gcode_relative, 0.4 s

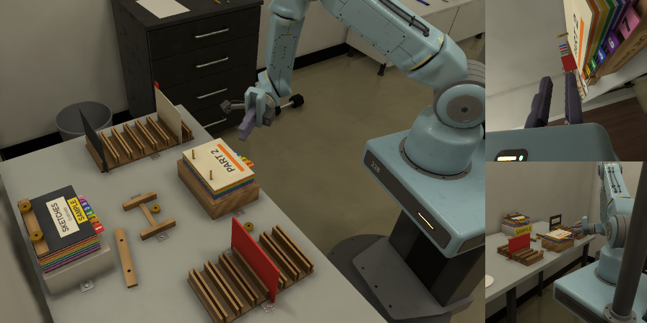R 471 -205 877, 73 65 -19, -14 -12 -98, 19. Base. Camera 806 508 1507, -32 -67 -67, -92 39 5

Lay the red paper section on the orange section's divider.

G91 G1 X14.2 Y48.4 Z9.9 A-14.2 B6.2 C20.6 S19.0
